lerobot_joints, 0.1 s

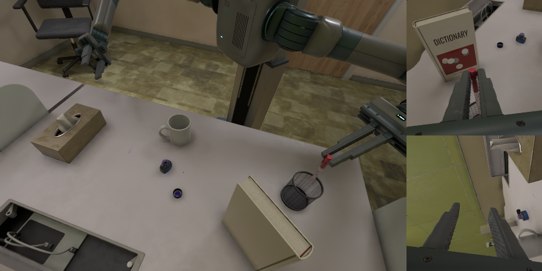R joints 99 48 -130 97 53 41 146, 684 -122 999, 34 94 0, -38 14 -91, 50. L joints 102 137 -87 126 118 -52 -33, 312 596 1044, 82 -22 -53, -26 -97 0, 14. Torso joints 644. Camera 718 626 1406, -39 -51 -76, -83 56 6
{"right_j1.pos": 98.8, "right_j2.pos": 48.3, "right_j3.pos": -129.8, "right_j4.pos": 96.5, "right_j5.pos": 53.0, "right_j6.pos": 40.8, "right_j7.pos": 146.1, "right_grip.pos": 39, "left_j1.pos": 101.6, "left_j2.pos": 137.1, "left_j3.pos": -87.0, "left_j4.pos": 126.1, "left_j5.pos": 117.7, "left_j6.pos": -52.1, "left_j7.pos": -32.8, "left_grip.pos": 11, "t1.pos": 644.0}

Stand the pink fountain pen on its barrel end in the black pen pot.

{"right_j1.pos": 98.8, "right_j2.pos": 48.3, "right_j3.pos": -129.8, "right_j4.pos": 96.5, "right_j5.pos": 53.0, "right_j6.pos": 40.8, "right_j7.pos": 146.1, "right_grip.pos": 39, "left_j1.pos": 101.8, "left_j2.pos": 137.3, "left_j3.pos": -87.9, "left_j4.pos": 126.1, "left_j5.pos": 117.5, "left_j6.pos": -51.8, "left_j7.pos": -33.3, "left_grip.pos": 0, "t1.pos": 644.0}
